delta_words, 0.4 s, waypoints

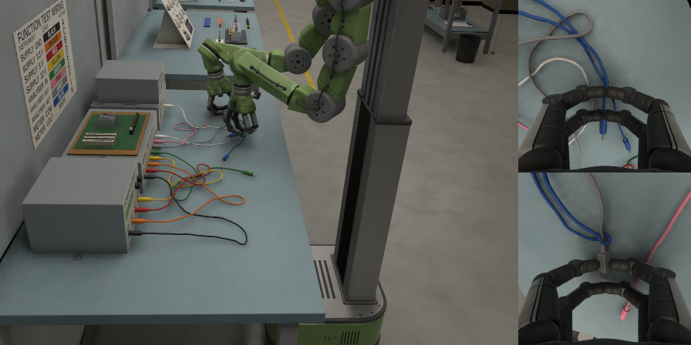R -94 776 1838, 20 97 12, -96 22 -15, 10, tips 19 -13 130, 18 13 131, -18 5 130, -18 -5 130. L -27 754 1602, 0 100 0, 75 0 -66, 0, tips 18 7 131, 18 -6 132, -18 -9 130, -18 7 130. Base. Camera 781, 2 49 87, 100 -5 0

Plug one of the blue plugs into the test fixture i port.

R right 2 down 4 near 1 tipaway 1 close 10t500521483i498469477m500472475r500529474 L left 15 up 15 cw 6 open 1t500488492i500518487m500515491r500486491 B500501500
